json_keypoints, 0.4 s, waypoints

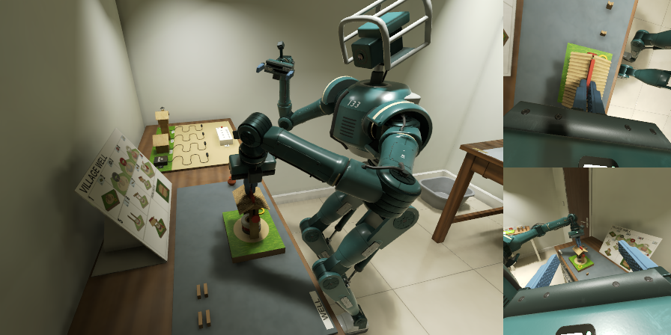R 367 -161 1249, 38 92 -7, 91 -36 20, 110. L 486 299 1014, 6 -32 -94, -98 -18 0, 5. Base. Camera 507 906 1409, -4 -88 -48, -100 6 -2
{"right": {"points": [320.6, -271.5, 1256.9, 307.6, -137.4, 1235.3, 425.8, -184.7, 1261.7]}, "left": {"points": [478.3, 337.4, 1127.0, 473.3, 296.4, 1013.7, 497.8, 300.7, 1013.8]}, "base": [0.0, 0.0, 0.000]}

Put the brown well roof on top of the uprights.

{"right": {"points": [321.2, -271.2, 1256.5, 308.2, -137.1, 1235.0, 426.4, -184.4, 1261.3]}, "left": {"points": [478.6, 338.3, 1125.8, 467.0, 295.5, 1012.7, 504.2, 302.2, 1012.7]}, "base": [-0.6, -0.1, 0.000]}
